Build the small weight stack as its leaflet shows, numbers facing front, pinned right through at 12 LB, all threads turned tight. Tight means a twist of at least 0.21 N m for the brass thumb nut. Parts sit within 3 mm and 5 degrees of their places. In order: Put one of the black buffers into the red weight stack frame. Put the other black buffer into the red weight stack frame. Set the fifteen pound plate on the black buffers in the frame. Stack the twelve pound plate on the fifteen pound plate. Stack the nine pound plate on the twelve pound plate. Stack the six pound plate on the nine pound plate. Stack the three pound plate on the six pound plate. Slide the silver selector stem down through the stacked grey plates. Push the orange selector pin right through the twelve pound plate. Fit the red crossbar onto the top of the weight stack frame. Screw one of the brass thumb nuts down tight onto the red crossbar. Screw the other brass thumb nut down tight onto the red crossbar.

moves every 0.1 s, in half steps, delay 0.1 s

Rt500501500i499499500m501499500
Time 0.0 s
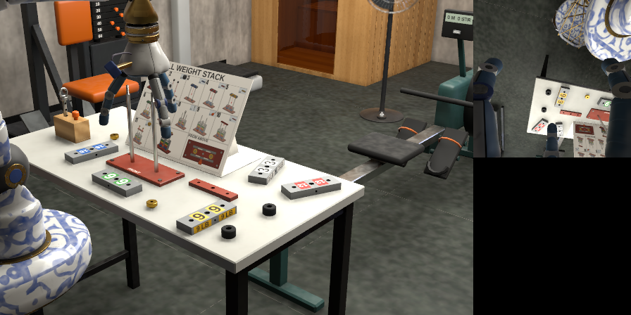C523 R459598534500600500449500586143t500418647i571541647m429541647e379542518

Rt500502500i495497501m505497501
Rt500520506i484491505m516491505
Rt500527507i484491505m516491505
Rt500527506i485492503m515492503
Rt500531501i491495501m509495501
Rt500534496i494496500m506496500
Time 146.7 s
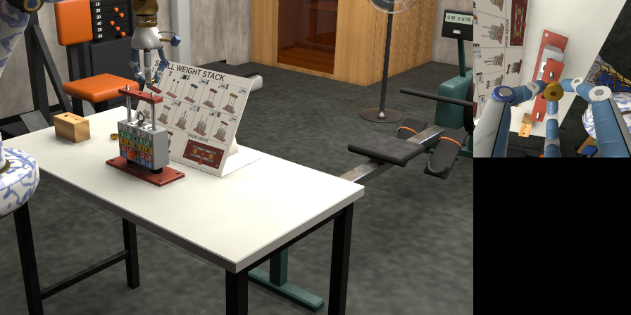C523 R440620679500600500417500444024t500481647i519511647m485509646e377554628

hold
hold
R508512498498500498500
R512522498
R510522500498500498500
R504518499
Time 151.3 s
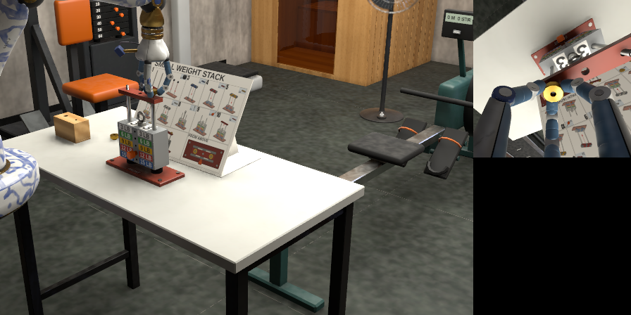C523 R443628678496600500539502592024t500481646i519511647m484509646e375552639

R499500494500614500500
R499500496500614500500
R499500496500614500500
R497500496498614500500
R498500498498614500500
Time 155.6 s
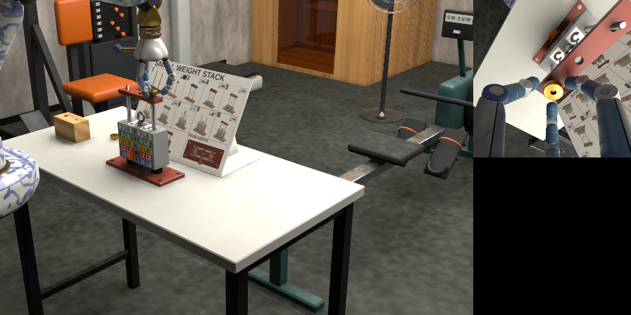C523 R443627678500600500543500590042t500471647i525514647m475514647e372551639

R498500500500390500500
R498500500500390500500
R498500502500388500500
R498500500500388500500e512506479
R498500500500390500500
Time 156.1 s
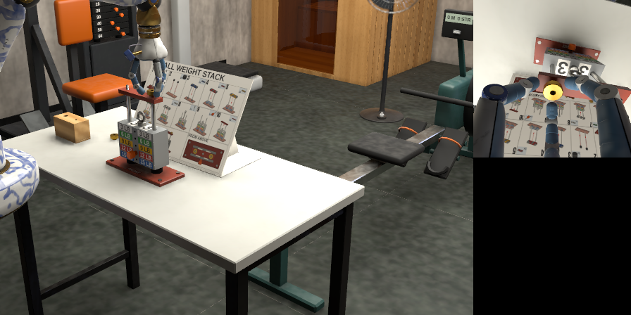C523 R443627679500600500435500576042t500471647i525514647m475514647e375552634

R498500498500390502500
R498502500500390502500
R500502500500390500500
R498502498500398500500
R498502498500436500500
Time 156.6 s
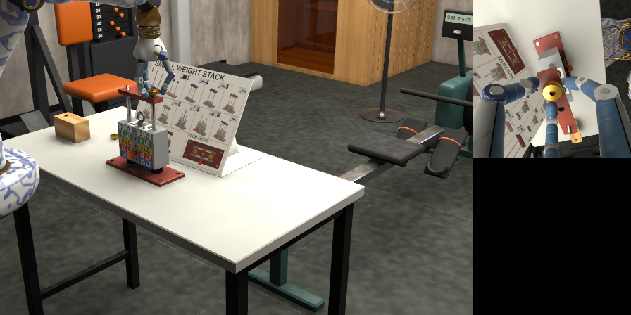C523 R442627678500600500401500483042t500471647i525514647m475514647e378554629

R500500498500476500500
hold
hold
R500500500500502500500t500504500i497498500m502499500
Rt500506500i495497500m504498500
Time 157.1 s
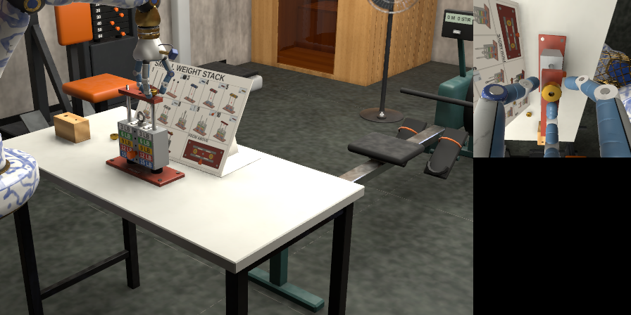C523 R442627678500600500406500465042t500471647i525514647m475514647e378554629

R498500502500502500500t500506500i495497500m504498500
R498498502500504500500t500506500i495497500m504498500
R500498500t500506500i495497500m504498500
Rt500501499i495497499m504498500
R500500500500502500500i499500499m504498500
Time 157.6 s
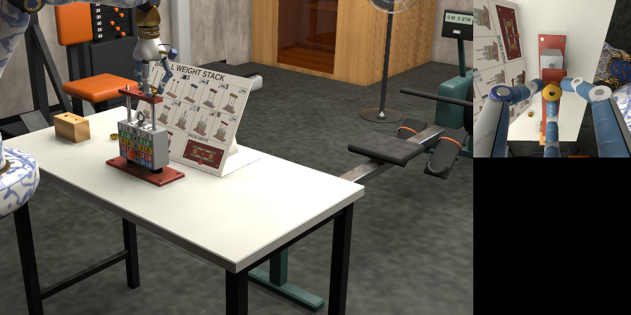C523 R442627678500600500406500467029t500478648i519511647m480511647e378554629

R498500500m504498500
R498500500500502500500t500506498i493496497m505497498
R500500500500510500500t500517493i479488489m517490490
R502500500500544500500t500523489i473484483m524486484
R502500500500580500500
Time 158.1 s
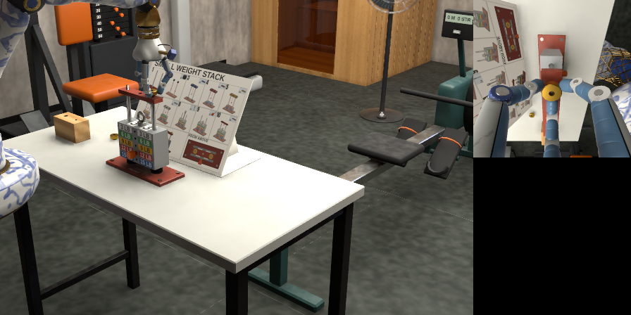C523 R442627678500600500404500470025t500479646i518510646m483510646e378554629

R500498500500602498500t500522489i473484482m524486484
R502498500500608498500t500524487i471482479m527484481
R502498500500610500500t500526485i468480476m530483478
R502498500500612500500t500527484i467479474m531482476e496496511
R502498500500612498500
